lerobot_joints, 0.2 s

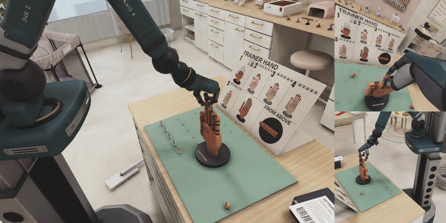R joints -12 28 127 -15 24, 551 136 239, 3 25 -97, 99 -11 0, 3, tips 16 33 124, 17 59 125, 6 43 67. Torso joints 718. Base. Camera 465 -512 685, -7 81 -58, 99 0 -12
{"j1.pos": -12.3, "j2.pos": 28.4, "j3.pos": 126.6, "j4.pos": -14.6, "j5.pos": 23.7, "grip.pos": 4, "thumb_x.pos": 16.2, "thumb_y.pos": 32.9, "thumb_z.pos": 123.9, "index_x.pos": 16.9, "index_y.pos": 59.3, "index_z.pos": 125.4, "middle_x.pos": 6.4, "middle_y.pos": 43.4, "middle_z.pos": 66.6, "t1.pos": 718.3, "forward.pos": 0.0, "left.pos": 0.0, "turn_left.pos": 0.0}

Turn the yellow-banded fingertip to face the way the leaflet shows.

{"j1.pos": -13.2, "j2.pos": 28.3, "j3.pos": 124.5, "j4.pos": -10.4, "j5.pos": 10.6, "grip.pos": 0, "thumb_x.pos": 16.5, "thumb_y.pos": 47.8, "thumb_z.pos": 119.1, "index_x.pos": 18.8, "index_y.pos": 43.8, "index_z.pos": 119.4, "middle_x.pos": 6.3, "middle_y.pos": 43.4, "middle_z.pos": 65.5, "t1.pos": 718.2, "forward.pos": 0.2, "left.pos": 0.0, "turn_left.pos": 0.0}
